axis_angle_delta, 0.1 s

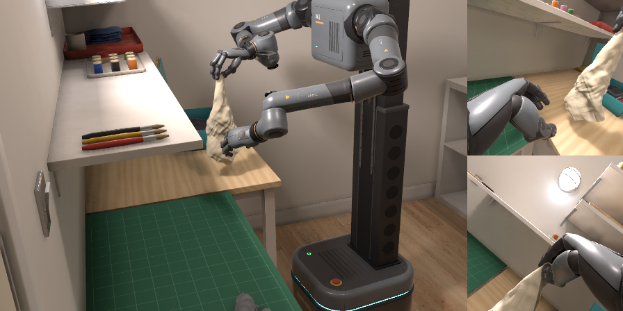R 547 -17 1146, 60 5 -80, 79 8 60, 0, tips 16 46 120, 24 55 124, 6 56 124, -13 52 121. L 560 184 962, -23 -68 -70, -93 36 -5, 40, tips 17 -18 124, 26 -75 125, 6 -75 125, -15 -75 121. Base. Camera 1105 1689 1581, -30 -87 -38, -93 35 -6

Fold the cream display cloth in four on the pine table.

right position: 0.0 0.1 0.0; rotation: -0.79 -0.33 -0.52 0.1; gripper: 0.0; thumb: 0.4 1.6 -0.8; index: -0.1 -1.2 -0.5; middle: 0.0 -0.5 -0.2; ring: 0.0 0.0 0.0
left position: 0.0 0.1 0.0; rotation: -0.65 -0.56 0.51 0.1; gripper: 4.1; thumb: 0.0 -0.1 0.0; index: 0.0 -0.1 0.0; middle: 0.0 -0.1 0.0; ring: 0.0 0.0 0.0
base: -0.1 0.0 -3.1
